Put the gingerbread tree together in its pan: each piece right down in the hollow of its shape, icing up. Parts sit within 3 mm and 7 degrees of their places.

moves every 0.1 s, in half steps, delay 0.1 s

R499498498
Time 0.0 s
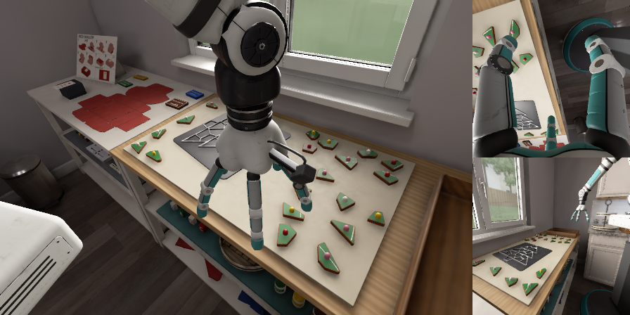C540 R504582322500600500404500529158t500410647i585472647m553573647r447573647l415472647e429455295

Ri502499499l498499499
Ri510497495l490497495
Ri519494489l481494489
Ri518494489l482494489
Ri516495489l484495489
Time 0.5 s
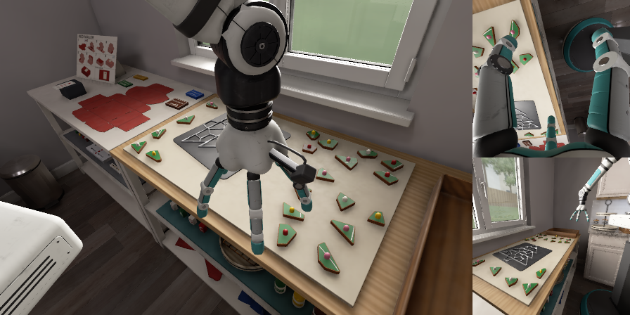C540 R504582322500600500404500529158t500410647i598468640m553573647r447573647l402468640e429455295

Ri512496491l488496491
hold
hold
hold
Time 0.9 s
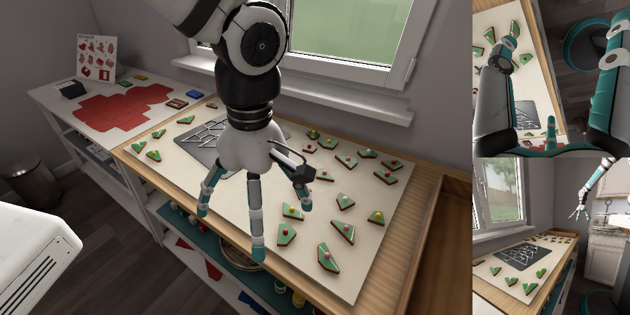C540 R504582322500600500404500529158t500410647i613463629m553573647r447573647l387463629e429455295

B502497496
B508488485
B515476471
R508504503 B521465459
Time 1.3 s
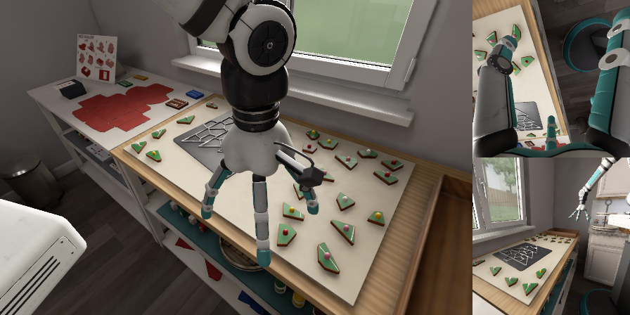C540 R508582320501600500405500532158t500410647i613463629m553573647r447573647l387463629e432455295

B526456449
B530450441
B531448437
B530448438
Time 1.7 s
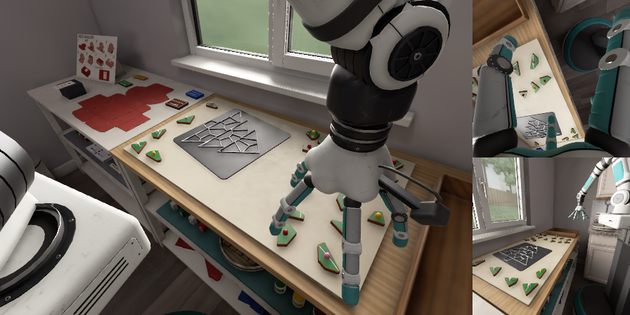C540 R538582306500600500412500547158t500410647i613463629m553573647r447573647l387463629e456455295

B528451442
B525457448
B520466458
B514477471
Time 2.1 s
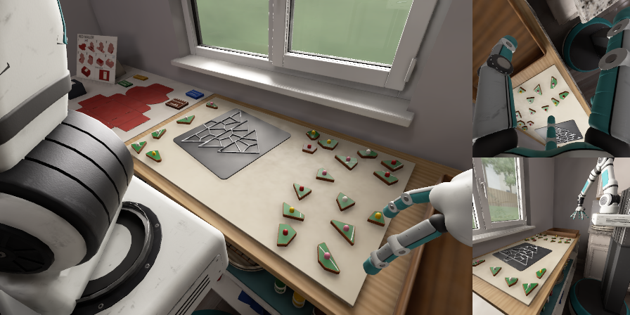C540 R566583287500600500421500561158t500410647i613463629m553573647r447573647l387463629e484455289

B508489485
hold
hold
hold
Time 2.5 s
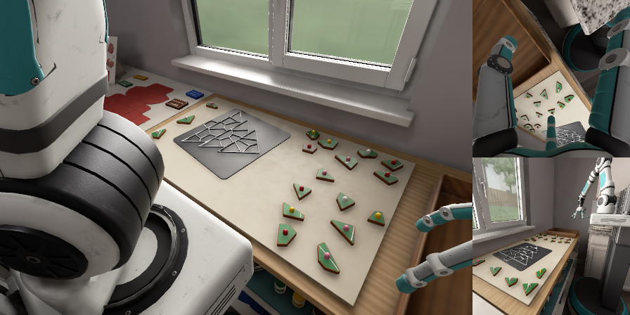C540 R570582282500600500424500565158t500410647i613463629m553573647r447573647l387463629e491455286

hold
hold
hold
hold
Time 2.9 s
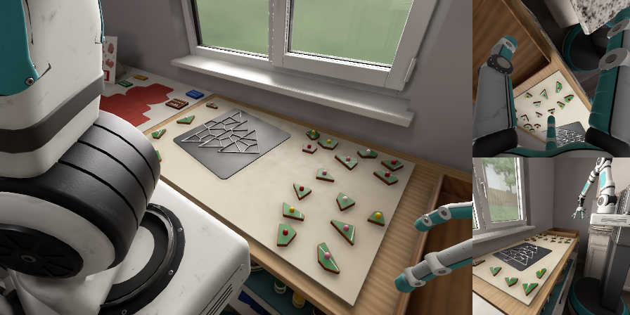C540 R571582282500600500424500565158t500410647i613463629m553573647r447573647l387463629e492455286

hold
R497502499
R500512500e500514500
R500526500e500528500
R498536501e500538500
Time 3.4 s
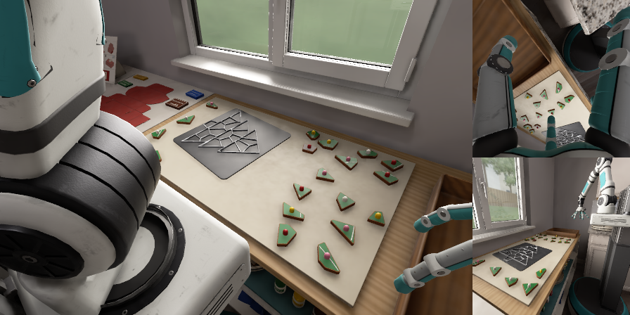C540 R571584282500600500424500565158t500410647i613463629m553573647r447573647l387463629e492456286

R497544499e504542500
R499548498e506544499
R499546498e504542500
R500538500e500540500
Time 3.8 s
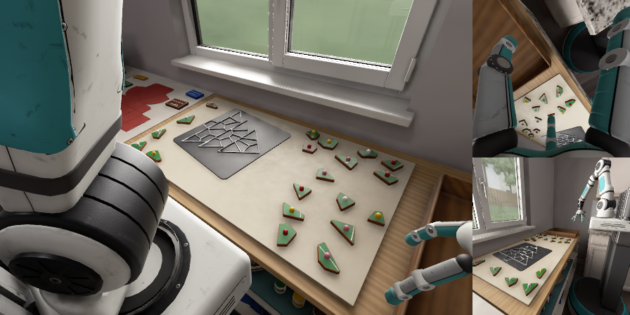C540 R570593282500600500424500565158t500410647i613463629m553573647r447573647l387463629e493465286

R498536501e498540501
R498538501e498540501
R499540498e500540500
R499538498e500540500
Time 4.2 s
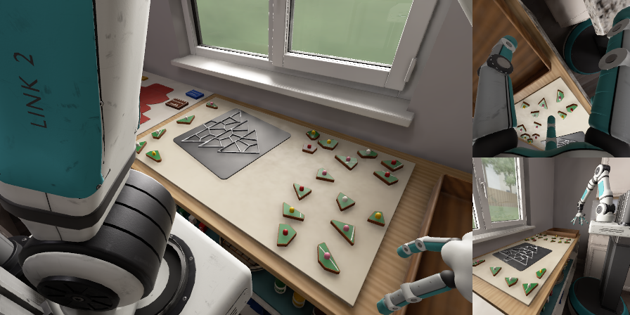C540 R570604282500600500424500565158t500410647i613463629m553573647r447573647l387463629e493477286

R500538500e498540501
R498538501e498542501
R498540501e500542500
R499540498e500540500
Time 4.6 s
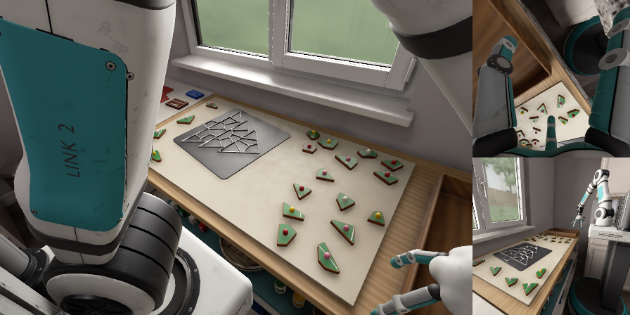C540 R571611282500600500424500565158t500410647i613463629m553573647r447573647l387463629e493483286

R499538498e500540500
R500530500e494538501
R498518501e491530500
hold
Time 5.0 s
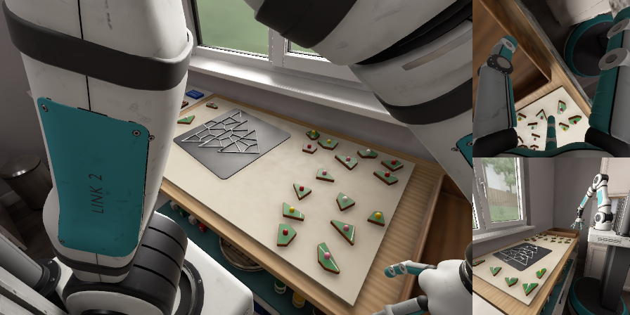C540 R571620282500600500424500565158t500410647i613463629m553573647r447573647l387463629e492492286

hold
hold
hold
hold
